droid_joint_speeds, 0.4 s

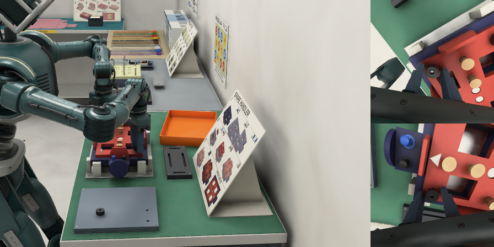R joints 76 27 -81 103 78 -95 49, 428 -72 75, 0 0 -100, -43 90 0, 32. L joints 85 50 -95 135 82 -86 -46, 308 155 76, 0 0 -100, 75 -67 1, 32. Torso joints 427. Base. Camera 427 -1732 763, 9 94 -34, 100 -9 2

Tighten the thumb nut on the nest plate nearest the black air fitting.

[0.09, 0.02, -0.12, 0.02, 0.05, 0.10, -1.94, 0.71, -0.12, 0.01, 0.12, 0.01, -0.04, -0.07, 1.95, 0.71, 0.001, 0.000, 0.000, 0.000]
